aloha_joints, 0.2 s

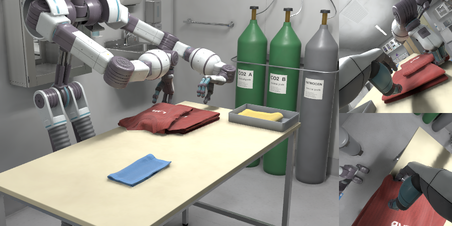R joints 77 -5 -93 95 62 -97 10, 387 239 58, 0 -67 -74, 1 74 -67, 66, tips 21 15 153, 30 101 155, 6 101 154. L joints 41 61 -39 76 147 -81 -105, 577 381 97, 3 -67 -74, -2 74 -67, 50, tips 21 -23 153, 30 -93 155, 6 -93 154. Torso joints 526. Base. Camera 1875 -1728 764, -56 78 -29, 81 58 0
[0.712, 1.060, -0.677, 1.318, 2.574, -1.411, -1.834, 0.42, 0.021, -0.023, 0.153, 0.030, -0.093, 0.155, 0.006, -0.093, 0.154, 1.342, -0.080, -1.628, 1.652, 1.074, -1.693, 0.176, 0.55, 0.021, 0.015, 0.153, 0.030, 0.101, 0.155, 0.006, 0.101, 0.154, 0.526, 0.000, 0.000, 0.000]

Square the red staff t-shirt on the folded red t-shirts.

[0.712, 1.060, -0.677, 1.318, 2.574, -1.411, -1.834, 0.42, 0.022, -0.023, 0.153, 0.030, -0.093, 0.154, 0.006, -0.093, 0.154, 1.351, -0.101, -1.628, 1.627, 1.096, -1.725, 0.173, 0.55, 0.021, 0.015, 0.153, 0.030, 0.101, 0.155, 0.006, 0.101, 0.154, 0.526, 0.000, 0.000, 0.000]
